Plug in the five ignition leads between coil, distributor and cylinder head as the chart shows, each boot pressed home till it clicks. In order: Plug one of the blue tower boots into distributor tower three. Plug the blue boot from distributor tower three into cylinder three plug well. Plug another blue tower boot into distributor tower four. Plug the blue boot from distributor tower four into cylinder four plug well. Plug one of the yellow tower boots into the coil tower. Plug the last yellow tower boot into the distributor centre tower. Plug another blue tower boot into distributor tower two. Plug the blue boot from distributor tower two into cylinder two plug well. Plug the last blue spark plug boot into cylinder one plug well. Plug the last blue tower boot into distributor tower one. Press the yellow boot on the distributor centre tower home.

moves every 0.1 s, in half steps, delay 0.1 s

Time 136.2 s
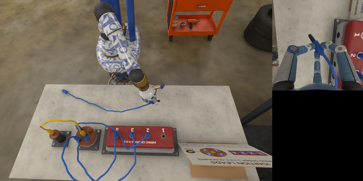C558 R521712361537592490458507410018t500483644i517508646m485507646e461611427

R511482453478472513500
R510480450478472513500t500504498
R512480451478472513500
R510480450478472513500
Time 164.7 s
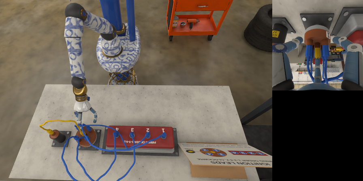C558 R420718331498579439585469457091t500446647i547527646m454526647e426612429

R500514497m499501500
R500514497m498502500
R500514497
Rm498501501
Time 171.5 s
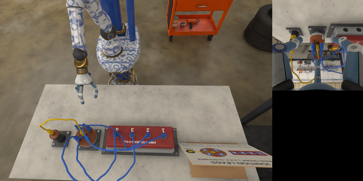C558 R421701364498579439585469458092t500446647i547527646m454527647e428596462

done
